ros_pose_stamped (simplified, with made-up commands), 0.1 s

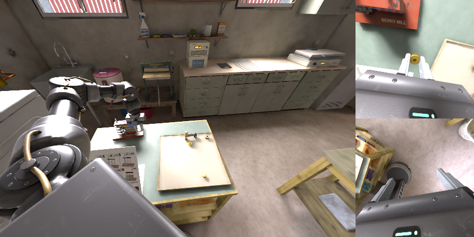R 449 -468 1203, 0 0 -100, 0 -100 0, 110. L 436 584 945, -1 -1 -100, 63 -77 0, 24. Base. Head 35 41. Camera 119 49 1543, 61 43 -66, 57 -82 0
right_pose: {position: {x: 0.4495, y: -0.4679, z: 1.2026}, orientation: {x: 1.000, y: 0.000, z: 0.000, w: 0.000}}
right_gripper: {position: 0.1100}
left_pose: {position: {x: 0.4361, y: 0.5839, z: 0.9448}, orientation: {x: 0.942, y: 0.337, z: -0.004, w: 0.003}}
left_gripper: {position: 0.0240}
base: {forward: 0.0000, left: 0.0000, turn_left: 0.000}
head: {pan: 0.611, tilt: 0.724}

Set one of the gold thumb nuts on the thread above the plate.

right_pose: {position: {x: 0.4495, y: -0.4680, z: 1.2025}, orientation: {x: 1.000, y: 0.000, z: 0.000, w: 0.000}}
left_pose: {position: {x: 0.4341, y: 0.6338, z: 0.9606}, orientation: {x: 0.916, y: 0.401, z: 0.000, w: 0.002}}
left_gripper: {position: 0.0000}
base: {forward: -0.0001, left: 0.0000, turn_left: 0.000}
